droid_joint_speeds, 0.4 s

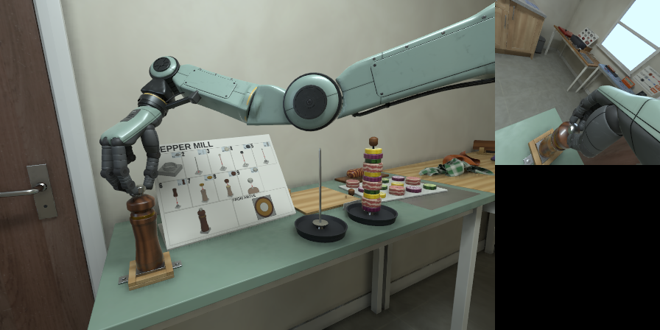R joints -1 68 44 36 -99 -66, 811 134 205, 0 0 -100, 23 97 0, 18, tips 20 37 149, 32 75 151, 8 72 149, -13 52 68. Torso joints 589. Base. Camera 404 488 325, 40 -90 -19, -92 -39 -6

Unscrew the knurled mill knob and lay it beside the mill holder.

[0.00, 0.00, 0.00, 0.00, 0.00, 0.00, 0.76, -0.002, -0.021, 0.000, -0.002, 0.021, -0.001, 0.000, 0.022, 0.000, 0.000, -0.003, 0.007, 0.000, 0.000, 0.000, 0.000]
